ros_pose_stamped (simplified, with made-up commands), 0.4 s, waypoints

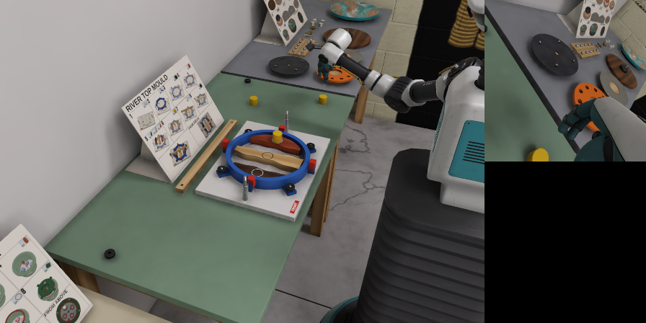R 498 -634 130, 0 1 -100, 43 -90 -1, 47, tips 15 16 125, 24 78 126, 6 77 126, -10 40 66, -21 39 60. Base. Camera 169 1006 970, 31 -73 -61, -92 -39 -1
pose: {position: {x: 0.4980, y: -0.6345, z: 0.1303}, orientation: {x: -0.975, y: -0.222, z: 0.000, w: 0.004}}
gripper: {position: 0.0466}
thumb: {thumb_x: 0.0149, thumb_y: 0.0159, thumb_z: 0.1245}
index: {index_x: 0.0239, index_y: 0.0776, index_z: 0.1257}
middle: {middle_x: 0.0060, middle_y: 0.0775, middle_z: 0.1255}
ring: {ring_x: -0.0098, ring_y: 0.0401, ring_z: 0.0662}
little: {little_x: -0.0210, little_y: 0.0393, little_z: 0.0597}
base: {forward: 0.0000, left: 0.0000, turn_left: 0.000}

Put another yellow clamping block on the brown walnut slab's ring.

pose: {position: {x: 0.4951, y: -0.6501, z: 0.0513}, orientation: {x: -0.982, y: -0.189, z: 0.000, w: 0.000}}
gripper: {position: 0.0464}
thumb: {thumb_x: 0.0150, thumb_y: 0.0157, thumb_z: 0.1245}
index: {index_x: 0.0239, index_y: 0.0777, index_z: 0.1258}
ring: {ring_x: -0.0099, ring_y: 0.0400, ring_z: 0.0660}
little: {little_x: -0.0207, little_y: 0.0394, little_z: 0.0598}
base: {forward: -0.0001, left: -0.0001, turn_left: 0.000}
